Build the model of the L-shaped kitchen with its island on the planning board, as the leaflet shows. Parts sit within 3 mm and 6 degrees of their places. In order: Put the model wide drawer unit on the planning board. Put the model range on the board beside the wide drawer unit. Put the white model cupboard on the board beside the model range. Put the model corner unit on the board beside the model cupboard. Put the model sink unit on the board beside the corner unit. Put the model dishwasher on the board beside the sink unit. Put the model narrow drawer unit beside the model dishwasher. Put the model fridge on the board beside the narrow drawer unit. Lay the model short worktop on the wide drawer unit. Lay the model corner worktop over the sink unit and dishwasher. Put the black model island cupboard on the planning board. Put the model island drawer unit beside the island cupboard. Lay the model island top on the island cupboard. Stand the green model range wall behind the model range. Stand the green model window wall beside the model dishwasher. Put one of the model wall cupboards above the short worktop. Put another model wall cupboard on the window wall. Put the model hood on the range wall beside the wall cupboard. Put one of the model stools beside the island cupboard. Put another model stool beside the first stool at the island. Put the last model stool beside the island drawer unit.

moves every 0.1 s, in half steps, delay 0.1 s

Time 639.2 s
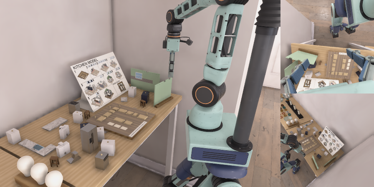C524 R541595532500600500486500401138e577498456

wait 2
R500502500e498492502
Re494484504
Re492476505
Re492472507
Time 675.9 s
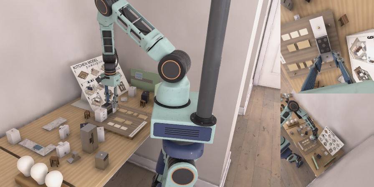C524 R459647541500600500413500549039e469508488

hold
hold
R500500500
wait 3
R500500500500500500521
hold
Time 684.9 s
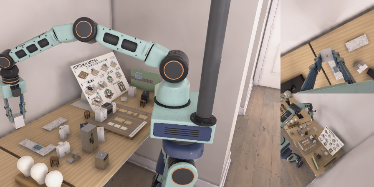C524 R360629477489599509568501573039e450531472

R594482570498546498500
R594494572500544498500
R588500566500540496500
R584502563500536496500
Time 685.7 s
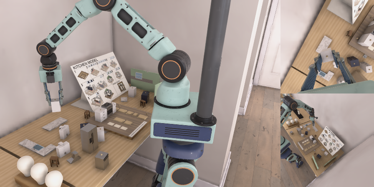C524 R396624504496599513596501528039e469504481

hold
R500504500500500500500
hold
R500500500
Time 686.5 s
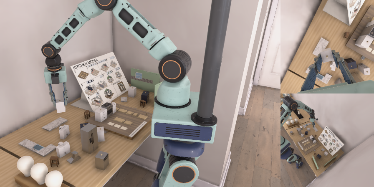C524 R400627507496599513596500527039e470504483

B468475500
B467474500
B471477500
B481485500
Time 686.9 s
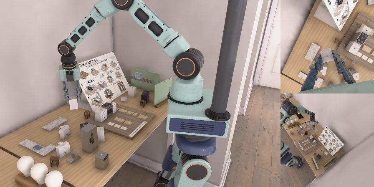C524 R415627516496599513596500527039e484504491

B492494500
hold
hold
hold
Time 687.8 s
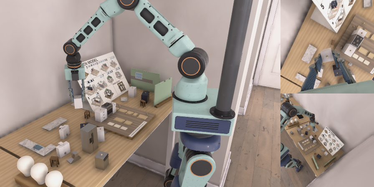C524 R419627518496599513596500527039e490504494

R535464524500512500500
R557470544500520500500
R581480559500534500500
R594484570500544498500
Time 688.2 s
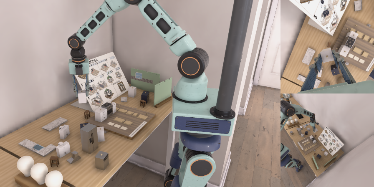C524 R426620523497599513598501519039e496499495

R598486572498548498500
R600488574500548498500
R594488570500546498500
R588490566500544498500
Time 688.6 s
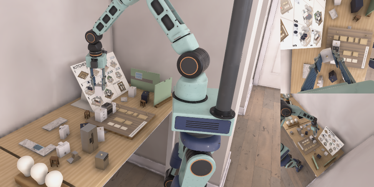C524 R447617538501599513599501484039e506492498

R573506555500536498500
R556528541500528498500
R533562524500522500500
R517590513502514500500
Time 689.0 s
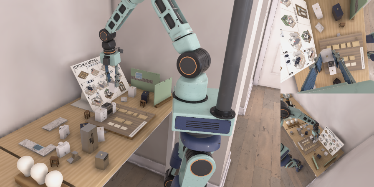C524 R463618550506599512590500457039e510491501

R506596506502506500500
R500582500
R500558498
R500538498
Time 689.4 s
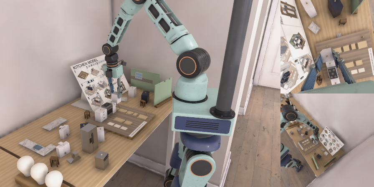C524 R465638552507599512587500451039e502500508

R500520500
hold
hold
hold
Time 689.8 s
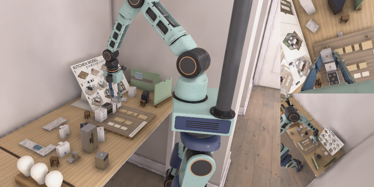C524 R465643552506599512587500451039e500503509

hold
hold
R496502492
R491506485
R491508487
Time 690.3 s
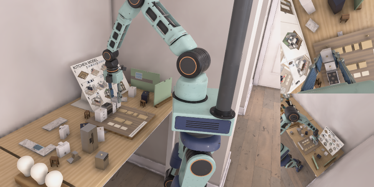C524 R465643551506599512587501451039e500503509

R495508492
R498510496
R500514498
R500512500
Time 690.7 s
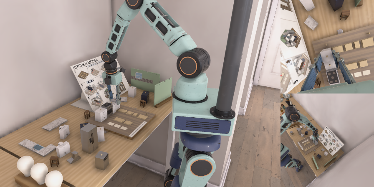C524 R464645549506599512587501451039e498504508

R500508500
R500504500
R500502500
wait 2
R500502500500500500521
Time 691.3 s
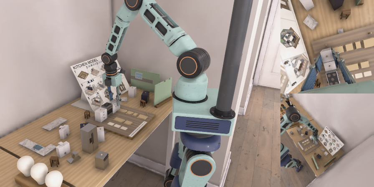C524 R464647549506599512587500451039e497505508

hold
hold
hold
R500500500
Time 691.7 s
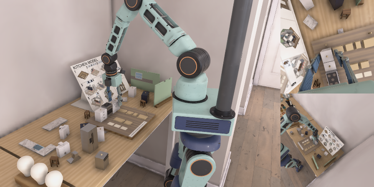C524 R464647549506599512587500451060e497505508

hold
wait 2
R500482500
R500462502
R503444510500504500500
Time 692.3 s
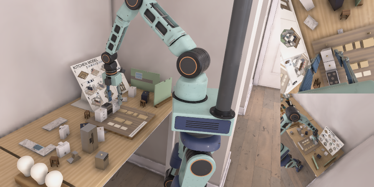C524 R464645549506599512587501451060e497504508

R509438519500514500500
R514452535498532500500
R521472549496550500500
R521486553498564502500
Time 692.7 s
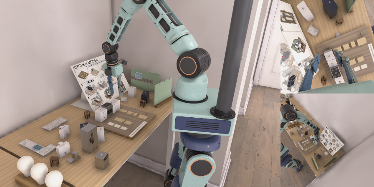C524 R466633555508599511578501437060e503499507

R519492547498572502500e491516511
R519494543498576502500
R517496545500576504500
R519498545500574504500
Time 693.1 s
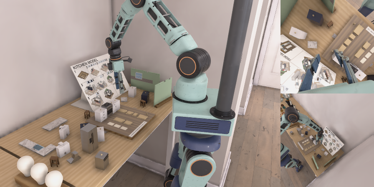C524 R470631565510599504533500406060e502502511

R517498543500572504500
R517498545500574504500
R519500545502576502500
R519500545502574502500
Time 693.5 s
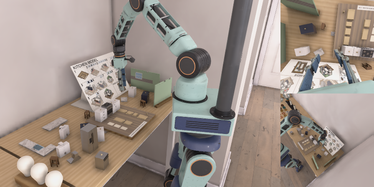C524 R474631575508600498477500403060e502506515

R517500543502574504500
R519502545502576504500
R517502545504574502500
R517502545504574502500
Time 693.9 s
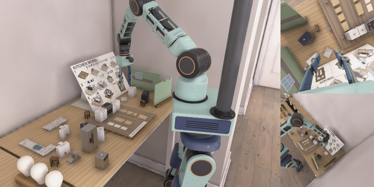C524 R478631585504600496428500430060e501510520

R517504543504574502500
R519506543504574502500
R517506545504574500500
R519510545504570500500
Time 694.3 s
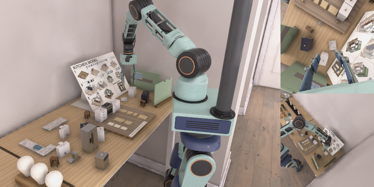C524 R482632594501600497402500480060e500515523

R519514547504566500500
R519522545504550500500
R516530539504532500500
R511534525502518500500
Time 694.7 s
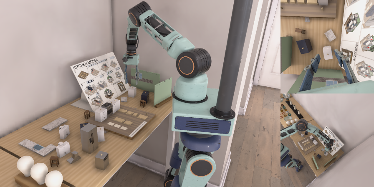C524 R486636604501600499403501523060e500522528

R505530510502508500500
R500516502
hold
hold
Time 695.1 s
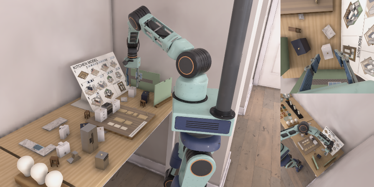C524 R487641606501600500404500529060e499527531

hold
R500510500498500500500
R500520502498500502500
R500530502e494522508
R500534500e492522505
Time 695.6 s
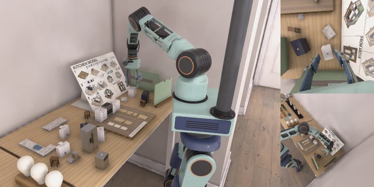C524 R487643607500600499404500529060e500529532

R498532498
R500522500
R500514500
R500508500
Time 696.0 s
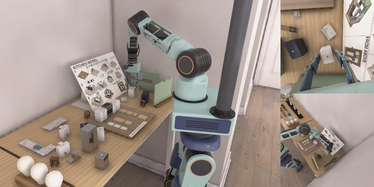C524 R487649607500600499404500529060e498533533

R500504500
hold
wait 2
R500500500500500500475
hold
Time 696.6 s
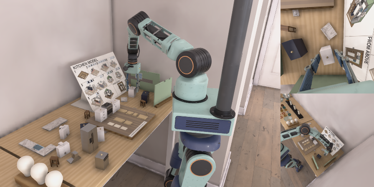C524 R487650607500600499404500529060e498534533

hold
hold
hold
hold
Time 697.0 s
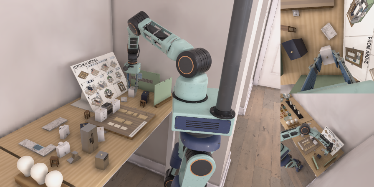C524 R487650607500600499404500529039e498534533

hold
R500500500500500500494
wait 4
R500482498
R502464492500496500500
R509444477500486500500
R517434459500476500500
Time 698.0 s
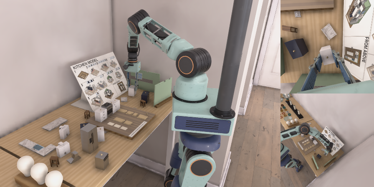C524 R487647606500600500404500528039e499531532

R524436435500462498500
R529442416498448498500
R524452399498438498500
R519462393498436498500
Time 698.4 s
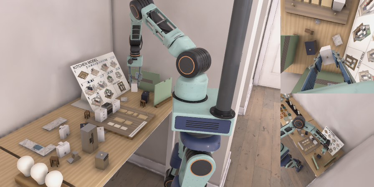C524 R492633592500600500400500500039e502511522

R501470386498434498500
R485476387498434498500
R467482392498436498500
R452486397498436500500
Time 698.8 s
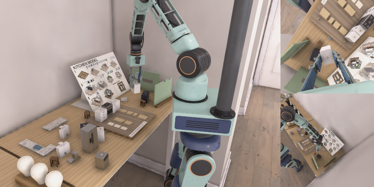C524 R493626568500600501412500453039e509495508

R445492410498442500500
R445500422498450500500
R453526443498464500500
R467550458500474500500
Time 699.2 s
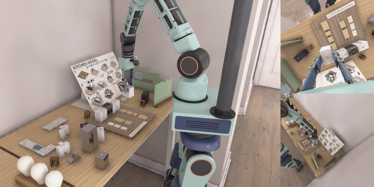C524 R482625548500600500441500420039e510489498

R481568477500486500500
R493568492
R498554500500500502500
R500536500
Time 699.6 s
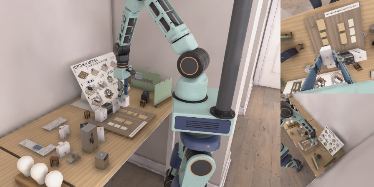C524 R477638542501600500451501413039e503495501

R500516500
hold
hold
hold
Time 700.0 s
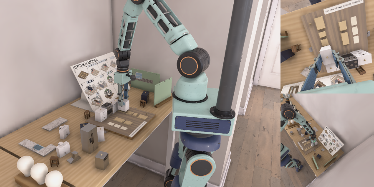C524 R477643542500600500451500413039e501498504

R496502506
R492506507500498500500
R492510507
R494510504
R498512502
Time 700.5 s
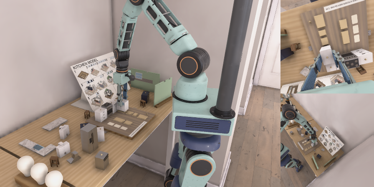C524 R475644544500600500452500412039e500499505

R500512502
R500510500
R500508500
hold
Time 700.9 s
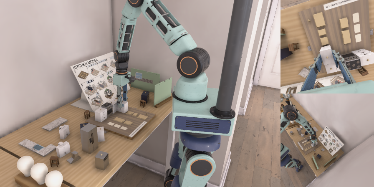C524 R475646544500600500452500412039e499501506

R500504502
hold
hold
R500500500500500500500
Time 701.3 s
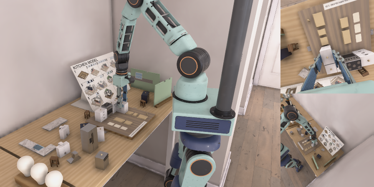C524 R475647544500600500452500412039e499502506

hold
hold
hold
R500500500500500500521
hold
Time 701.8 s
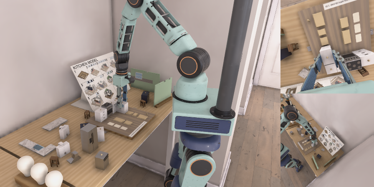C524 R475647544500600499452500413039e499502507

hold
hold
hold
hold
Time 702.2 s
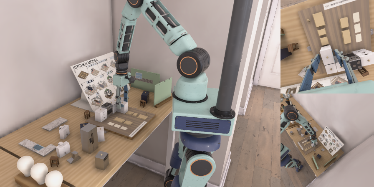C524 R475647544500600499452500413060e499502507

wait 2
R500482500
R500460498502498500500
R503434488502494500500
R506418474500488500500
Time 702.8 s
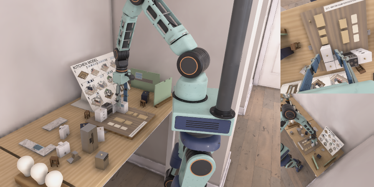C524 R475641543500600500453500412060e501499504

R511426449500478500500
R519442421500466500500
R522472395500454498500
R521494381500444498500
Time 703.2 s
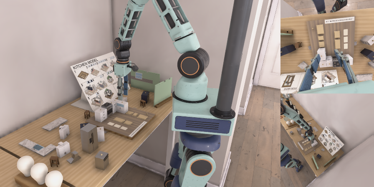C524 R478627530499600501471500404060e511487493

R518506377498442498500
R514506377498442498500
R508506376498442498500
R500508372498440500500
